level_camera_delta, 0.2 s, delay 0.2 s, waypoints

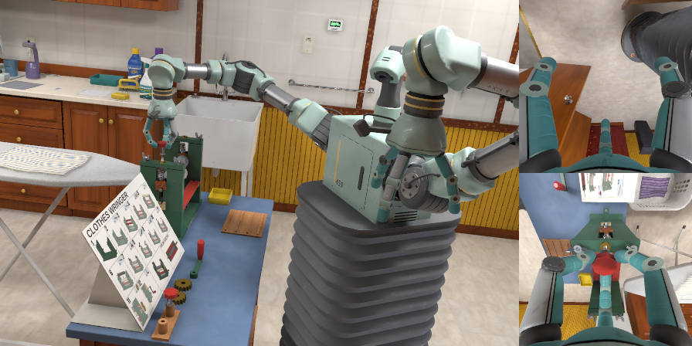R -273 496 1540, 1 100 1, -81 1 59, 32, tips 0 -25 146, 20 11 146, -21 12 146. L 272 312 767, 0 100 0, -37 0 93, 142, tips 0 82 147, 71 -41 147, -71 -41 147. Base. Camera 840, 3 35 94, 100 -9 0

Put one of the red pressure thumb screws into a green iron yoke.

R500505499499500500485t500508497i491494496m510494496 L500500500500500500500 B500500500
